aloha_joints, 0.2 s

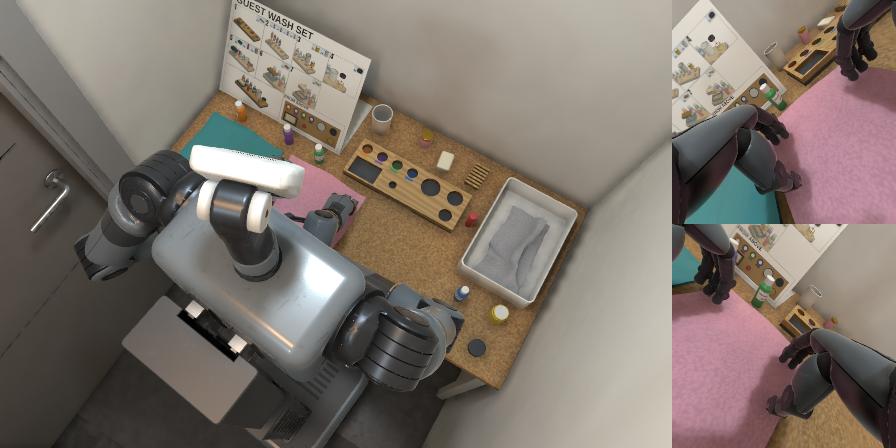R joints 27 15 -92 86 -13 -69 94, 360 104 42, 0 0 -100, 98 19 0, 55, tips 17 11 123, 27 82 125, 6 83 125, -16 82 121. L joints -33 28 -21 109 -5 -35 30, 347 279 40, -1 -1 -100, -100 1 1, 55, tips 17 -11 124, 27 -82 125, 6 -83 125, -16 -83 120. Torso joints 854. Base. Camera -70 -226 1408, 29 22 -93, 60 -80 0
[-0.573, 0.488, -0.371, 1.905, -0.082, -0.606, 0.530, 0.57, 0.017, -0.011, 0.124, 0.027, -0.082, 0.125, 0.006, -0.083, 0.125, -0.016, -0.083, 0.120, 0.463, 0.255, -1.608, 1.494, -0.227, -1.198, 1.649, 0.57, 0.017, 0.011, 0.123, 0.027, 0.082, 0.125, 0.006, 0.083, 0.125, -0.016, 0.082, 0.121, 0.854, 0.000, 0.000, 0.000]

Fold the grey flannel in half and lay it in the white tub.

[-0.564, 0.477, -0.373, 1.874, -0.088, -0.587, 0.528, 0.57, 0.017, -0.011, 0.124, 0.027, -0.082, 0.125, 0.006, -0.083, 0.125, -0.016, -0.083, 0.120, 0.457, 0.243, -1.613, 1.457, -0.236, -1.175, 1.660, 0.57, 0.017, 0.011, 0.123, 0.027, 0.083, 0.125, 0.006, 0.083, 0.125, -0.016, 0.082, 0.121, 0.854, 0.000, 0.000, 0.000]
